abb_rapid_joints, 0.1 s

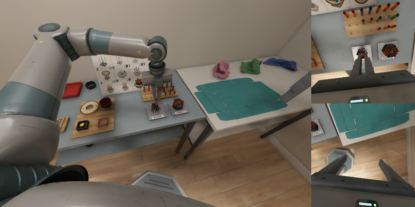R joints -9 126 18 115 125 -82 31, 447 -434 265, 0 0 -100, 0 -100 0, 128. L joints 101 29 -95 115 -81 86 -70, 516 82 100, 0 0 -100, 41 -91 0, 11. Torso joints 609. Base. Head 11 49. Camera 131 13 512, 64 12 -75, 19 -98 0
T_ROB_R: MoveAbsJ [-8.9,125.6,18.4,114.6,125.0,-81.7,30.7], vmax, fine, tool0;
T_ROB_R: g_MoveTo 128.0;
T_ROB_L: MoveAbsJ [101.0,28.5,-94.9,114.8,-81.1,86.3,-70.1], vmax, fine, tool0;
T_ROB_L: g_MoveTo 11.0;
Set_torso [609.5];
Set_base [0.0,0.0,0.0];
Set_head [10.8,48.8];

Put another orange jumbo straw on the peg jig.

T_ROB_L: MoveAbsJ [100.6,28.5,-95.2,114.9,-81.6,86.0,-70.0], vmax, fine, tool0;
T_ROB_L: g_MoveTo 7.8;
